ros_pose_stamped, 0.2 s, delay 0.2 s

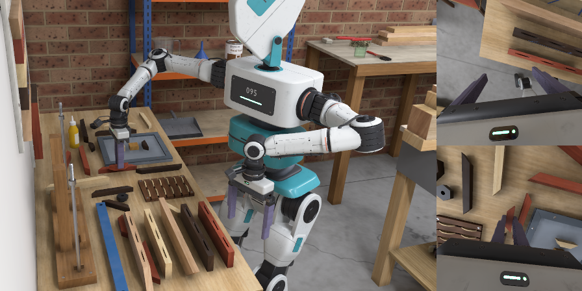R 393 -455 54, 1 0 -100, -31 -95 0, 19. L 400 250 138, 0 0 -100, 0 -100 0, 128. Base. Camera 1347 1035 957, -65 -64 -42, -72 69 6
right_pose: {position: {x: 0.3931, y: -0.4553, z: 0.0535}, orientation: {x: 0.988, y: -0.155, z: 0.004, w: 0.001}}
right_gripper: {position: 0.0185}
left_pose: {position: {x: 0.3999, y: 0.2502, z: 0.1379}, orientation: {x: 1.000, y: 0.001, z: 0.000, w: 0.000}}
left_gripper: {position: 0.1280}
base: {forward: 0.0000, left: 0.0000, turn_left: 0.000}

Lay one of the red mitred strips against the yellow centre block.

right_pose: {position: {x: 0.3365, y: -0.5140, z: 0.0961}, orientation: {x: 0.986, y: -0.168, z: 0.002, w: -0.002}}
right_gripper: {position: 0.0005}
left_pose: {position: {x: 0.3997, y: 0.2502, z: 0.1380}, orientation: {x: 1.000, y: 0.001, z: 0.000, w: 0.000}}
